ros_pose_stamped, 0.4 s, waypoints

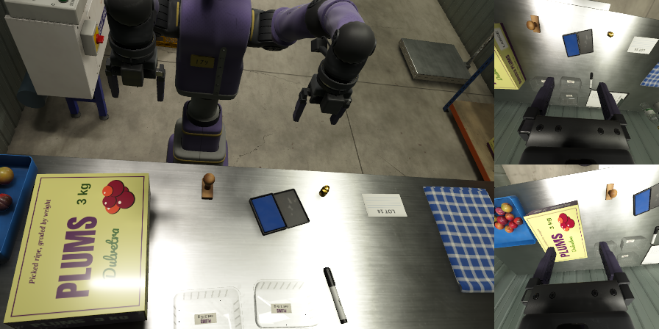R 400 -147 382, 0 0 -100, 0 100 0, 68. L 410 196 369, 0 0 -100, 0 100 0, 68. Camera 876 -58 876, -55 17 -82, 5 98 18
right_pose: {position: {x: 0.4005, y: -0.1468, z: 0.3824}, orientation: {x: 0.000, y: -1.000, z: 0.000, w: 0.000}}
right_gripper: {position: 0.0680}
left_pose: {position: {x: 0.4101, y: 0.1956, z: 0.3685}, orientation: {x: 0.000, y: -1.000, z: 0.000, w: 0.000}}
left_gripper: {position: 0.0680}

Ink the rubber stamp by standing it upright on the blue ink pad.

right_pose: {position: {x: 0.3967, y: -0.1394, z: 0.3671}, orientation: {x: 0.009, y: -1.000, z: -0.005, w: -0.011}}
right_gripper: {position: 0.0580}
left_pose: {position: {x: 0.4097, y: 0.1958, z: 0.3688}, orientation: {x: 0.000, y: -1.000, z: 0.000, w: 0.000}}
